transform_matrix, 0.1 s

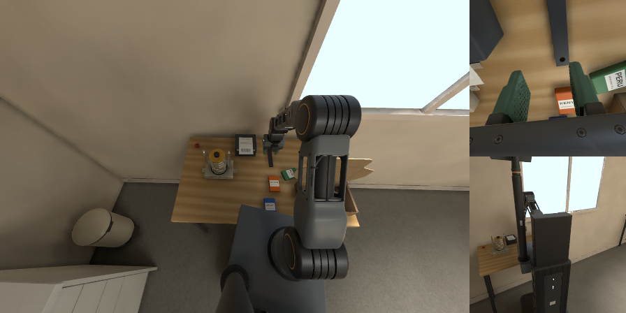R 504 106 102, -1 1 -100, 22 -98 -1, 48. Base. Head 13 58. Camera 7 182 782, 52 12 -85, 23 -97 0
matrix: 0.976 0.216 -0.007 0.504 0.216 -0.976 0.006 0.106 -0.005 -0.007 -1.000 0.102; gripper: 0.048
base: 0.000 0.000 0.000
head: 0.228 1.007

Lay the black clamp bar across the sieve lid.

matrix: 0.978 0.208 -0.005 0.512 0.208 -0.978 -0.003 0.090 -0.005 0.002 -1.000 0.062
